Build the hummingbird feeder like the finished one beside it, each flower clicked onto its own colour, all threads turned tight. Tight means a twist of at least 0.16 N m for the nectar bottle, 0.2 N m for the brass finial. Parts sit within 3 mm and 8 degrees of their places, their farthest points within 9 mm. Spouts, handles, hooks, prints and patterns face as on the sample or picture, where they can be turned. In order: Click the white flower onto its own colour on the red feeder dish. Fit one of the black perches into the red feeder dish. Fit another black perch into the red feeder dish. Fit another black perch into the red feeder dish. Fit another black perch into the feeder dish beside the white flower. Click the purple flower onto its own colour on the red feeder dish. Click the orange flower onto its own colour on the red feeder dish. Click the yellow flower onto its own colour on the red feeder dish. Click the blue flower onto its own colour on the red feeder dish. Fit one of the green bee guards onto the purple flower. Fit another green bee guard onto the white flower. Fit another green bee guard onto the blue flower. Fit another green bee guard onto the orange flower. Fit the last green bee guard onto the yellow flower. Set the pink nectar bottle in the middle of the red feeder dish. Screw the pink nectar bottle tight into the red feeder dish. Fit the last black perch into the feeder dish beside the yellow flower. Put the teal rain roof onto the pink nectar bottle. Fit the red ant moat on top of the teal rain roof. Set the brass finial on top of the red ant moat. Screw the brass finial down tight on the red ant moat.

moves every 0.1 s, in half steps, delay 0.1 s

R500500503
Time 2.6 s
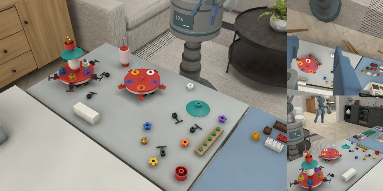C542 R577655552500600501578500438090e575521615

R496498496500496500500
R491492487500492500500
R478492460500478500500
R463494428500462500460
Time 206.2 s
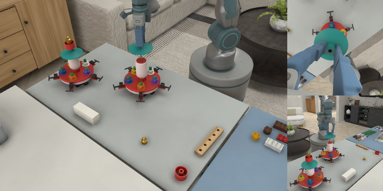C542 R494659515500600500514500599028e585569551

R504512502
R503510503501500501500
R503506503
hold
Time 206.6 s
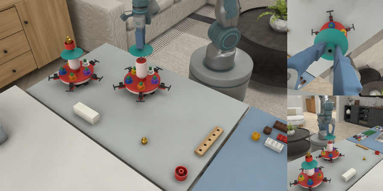C542 R494661515500600500514500599028e584569550

hold
R501508501
R501520501
R501534501
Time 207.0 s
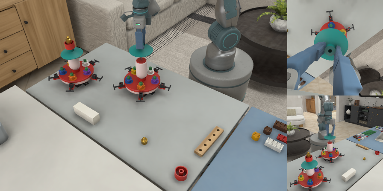C542 R494662515500600500514500599028e584569550

R504544502
R504550502
R503548503
R501538501499500501500
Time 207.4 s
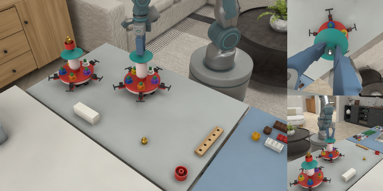C542 R494671515500600500514500599028e581570549

R504526502
R504514502
hold
hold
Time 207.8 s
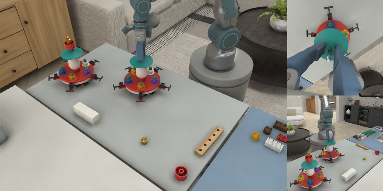C542 R494677515499600500514500599028e579570549

R501500501500500500511
hold
hold
hold
hold
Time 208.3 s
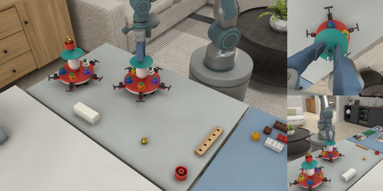C542 R494677515500600500514500599039e579570549

hold
R504496502
R504478504
R504456504
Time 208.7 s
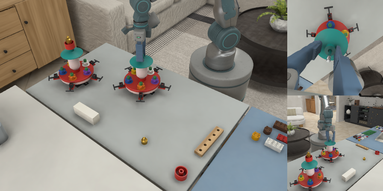C542 R494676515500600500514500599039e579570549

R504424504
R503404503
R504412499
R508440488
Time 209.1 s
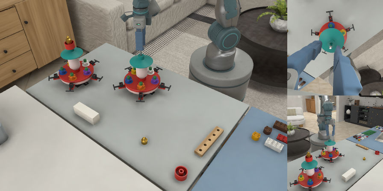C542 R494659516499600500514500599039e585569551

R517482456
R525518422
R533540399
R535546389
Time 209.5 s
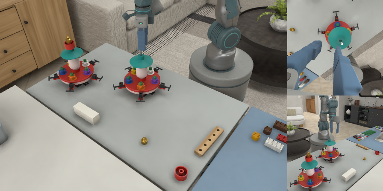C542 R497657504499600500514500599039e586569549

R537548385
R538550383497500500519
R538552383
R538552383
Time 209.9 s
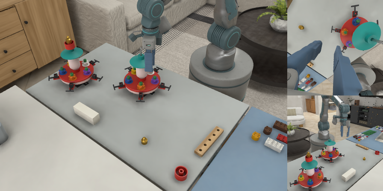C542 R505668479499600501514499599042e581571541

R536552383
R536552383
R537554385
R537556385
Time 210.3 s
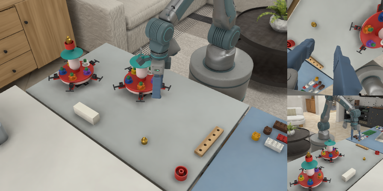C542 R513678454499600501514499599058e575575528

R537556385
R535556386
R535556386
R535558386
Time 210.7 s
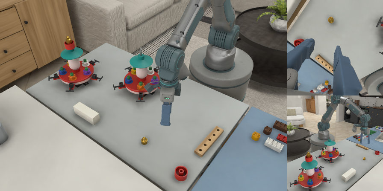C542 R521690430499600501514499599058e571583511

R535558389
R534560390
R532562394
R532562403
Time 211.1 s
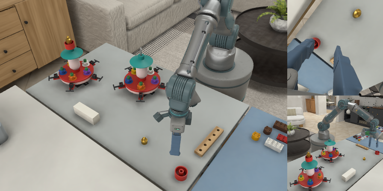C542 R528702406499600501514499599058e569596492

R523552432
R512540462
R504522486496500498500
hold
